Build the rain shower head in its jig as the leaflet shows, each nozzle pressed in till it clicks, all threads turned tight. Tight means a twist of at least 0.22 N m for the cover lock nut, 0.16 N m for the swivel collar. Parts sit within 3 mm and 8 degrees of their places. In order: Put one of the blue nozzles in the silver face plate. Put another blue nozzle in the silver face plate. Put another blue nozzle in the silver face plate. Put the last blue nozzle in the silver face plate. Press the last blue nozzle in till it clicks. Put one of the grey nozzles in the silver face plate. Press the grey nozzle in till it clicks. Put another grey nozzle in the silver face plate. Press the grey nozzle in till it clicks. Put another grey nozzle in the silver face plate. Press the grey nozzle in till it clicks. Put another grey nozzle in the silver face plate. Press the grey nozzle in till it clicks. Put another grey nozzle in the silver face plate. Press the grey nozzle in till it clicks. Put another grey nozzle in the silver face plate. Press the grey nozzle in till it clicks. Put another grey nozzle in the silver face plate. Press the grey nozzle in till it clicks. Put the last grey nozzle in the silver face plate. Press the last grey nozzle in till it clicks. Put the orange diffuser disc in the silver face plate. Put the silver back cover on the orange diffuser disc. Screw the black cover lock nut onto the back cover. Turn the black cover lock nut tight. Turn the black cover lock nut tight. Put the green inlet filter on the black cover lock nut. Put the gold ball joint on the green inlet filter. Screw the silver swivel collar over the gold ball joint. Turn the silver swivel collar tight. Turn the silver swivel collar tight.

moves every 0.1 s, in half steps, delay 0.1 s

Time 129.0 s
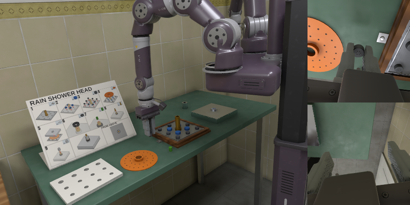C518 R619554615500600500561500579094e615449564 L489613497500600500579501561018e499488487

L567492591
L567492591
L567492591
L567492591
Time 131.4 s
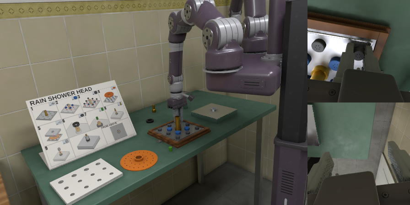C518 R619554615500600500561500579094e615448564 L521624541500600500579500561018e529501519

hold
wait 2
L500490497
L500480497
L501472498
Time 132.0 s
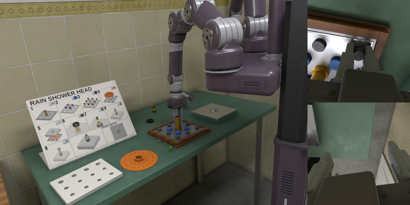C518 R619554615500600500561500579094e615448564 L521622541500600500579500561018e529499518

L503474497
L501476498
L500480497
L500486497
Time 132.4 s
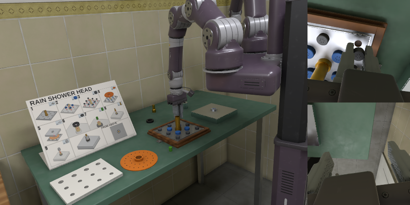C518 R619554615500600500561500579094e615448564 L521617541500600500579500561018e529495518

hold
hold
hold
L500516500
L500532497
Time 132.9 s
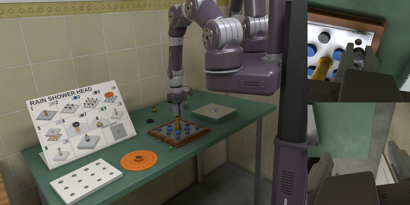C518 R619554615500600500561500579094e615448564 L521618541500600500579500561018e529495518

L500534497
L500524497502500501500
L500516497
L501512498
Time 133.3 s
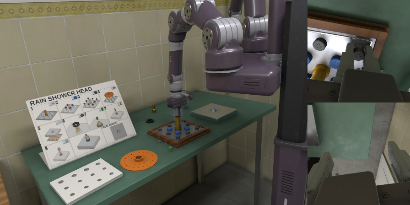C518 R619554615500600500561500579094e615448564 L521624541500600500579500561018e529501519

L501512498
L500514497
L500514497
hold
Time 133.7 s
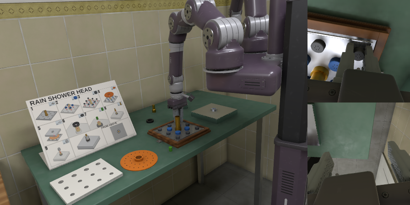C518 R619553615500600500561500579094e615449564 L521624541500600501579499561018e529501519

hold
hold
L500506497
L500498497499500502510
L500498497499500502509
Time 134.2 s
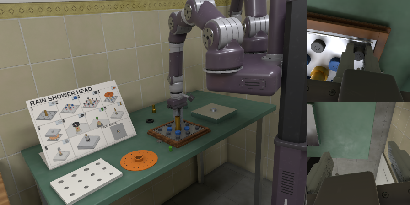C518 R619554615500600500561500579094e615449564 L521624541500600501579500561018e529501519

hold
hold
L501496496
L501480496
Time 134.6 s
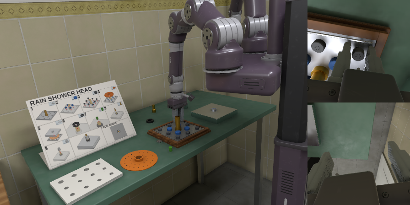C518 R619554615500600500561500579094e615449564 L521624541499600500579500561027e529501519

L500464497
L500470497
hold
hold
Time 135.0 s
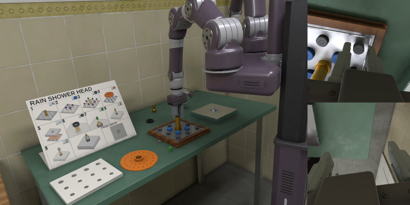C518 R619553615500600500561500579094e615448564 L521619541499600500579500561027e529496518

L500500500500500500473
hold
hold
hold
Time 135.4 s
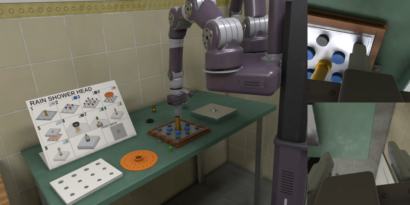C518 R619554615500600500561500579094e615448564 L521619541499600500579501561000e529496518

hold
L500506497
L500514497
L500524497
L500528497
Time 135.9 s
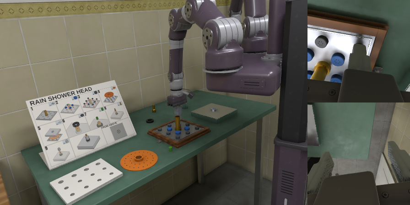C518 R619553615500600500561500579094e615448564 L521621541499600500579501561000e529498518

L501526498
hold
L501514498
L501506498
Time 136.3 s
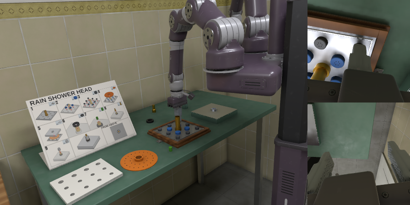C518 R619554615500600500561500579094e615449564 L521622541499600500579501561000e529499519

hold
L501506498501500498500
hold
hold
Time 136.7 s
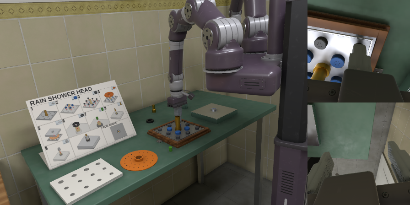C518 R619553615500600500561500579094e615449564 L521622541499600500579500561000e529499519

L501494498
L497484495500500500540
L479476476500498500540
L459474450501494498540
